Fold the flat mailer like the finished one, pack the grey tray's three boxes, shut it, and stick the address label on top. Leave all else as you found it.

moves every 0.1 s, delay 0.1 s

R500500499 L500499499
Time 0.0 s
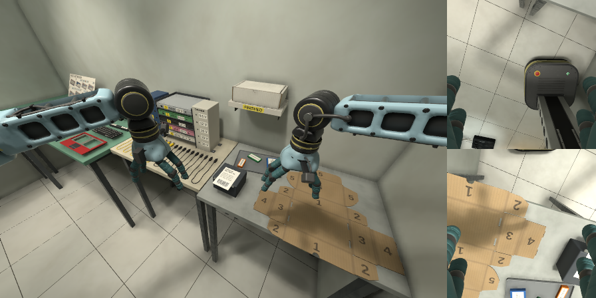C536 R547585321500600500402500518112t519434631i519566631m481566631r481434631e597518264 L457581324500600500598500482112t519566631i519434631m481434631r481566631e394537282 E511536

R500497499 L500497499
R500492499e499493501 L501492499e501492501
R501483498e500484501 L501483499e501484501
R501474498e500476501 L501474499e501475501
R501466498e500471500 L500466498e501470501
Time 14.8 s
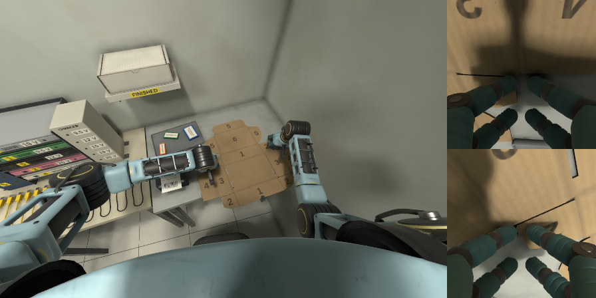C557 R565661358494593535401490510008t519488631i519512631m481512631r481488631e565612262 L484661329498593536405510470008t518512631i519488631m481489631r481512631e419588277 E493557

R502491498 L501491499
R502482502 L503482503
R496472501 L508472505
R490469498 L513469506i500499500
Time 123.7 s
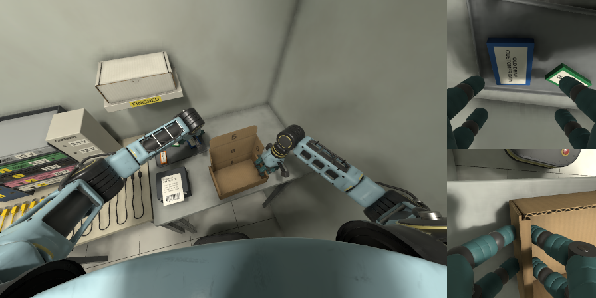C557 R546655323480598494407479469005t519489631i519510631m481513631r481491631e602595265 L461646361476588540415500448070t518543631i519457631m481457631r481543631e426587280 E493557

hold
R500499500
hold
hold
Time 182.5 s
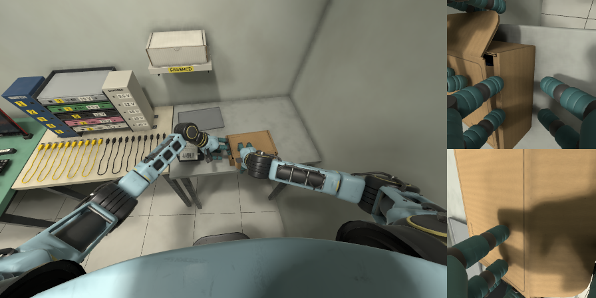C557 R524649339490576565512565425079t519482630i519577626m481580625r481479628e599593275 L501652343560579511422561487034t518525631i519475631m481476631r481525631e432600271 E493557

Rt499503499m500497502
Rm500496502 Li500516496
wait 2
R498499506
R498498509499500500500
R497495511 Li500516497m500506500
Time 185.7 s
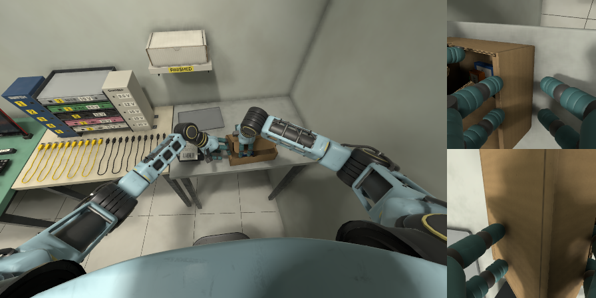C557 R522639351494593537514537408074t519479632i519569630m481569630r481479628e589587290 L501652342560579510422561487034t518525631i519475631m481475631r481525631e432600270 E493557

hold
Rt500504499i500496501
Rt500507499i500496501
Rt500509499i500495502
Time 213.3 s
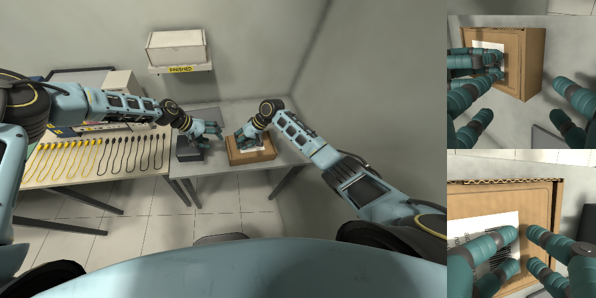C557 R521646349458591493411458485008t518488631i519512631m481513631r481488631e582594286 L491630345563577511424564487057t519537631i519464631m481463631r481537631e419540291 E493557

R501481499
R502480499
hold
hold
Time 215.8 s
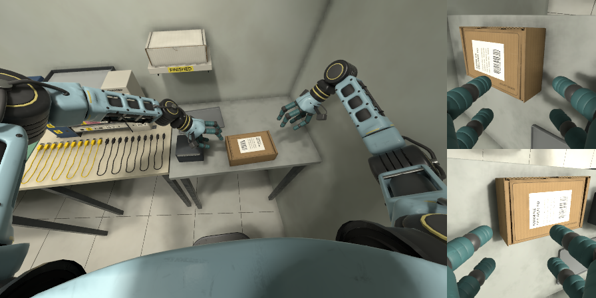C557 R567619357458591493411458485054t518465631i519535631m481535631r481465631e602579285 L491630344563577511424564487057t519537631i519464631m481463631r481537631e419540291 E493557

hold
hold
hold
hold
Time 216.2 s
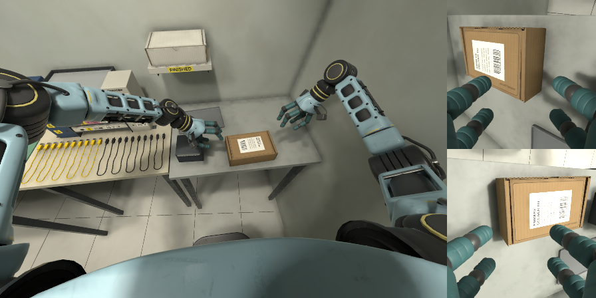C557 R567619357458591493411458485054t518465631i519535631m481535631r481465631e602579285 L491630344563577511424564487057t519537631i519464631m481463631r481537631e419540291 E493557

hold
hold
hold
hold
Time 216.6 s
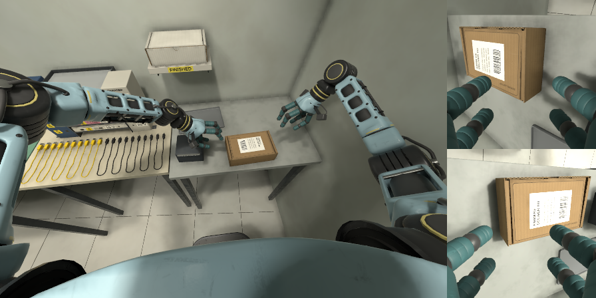C557 R567619357458591493411458485054t518465631i519535631m481535631r481465631e602579285 L491630344563577511424564487057t519537631i519464631m481463631r481537631e419540291 E493557

done
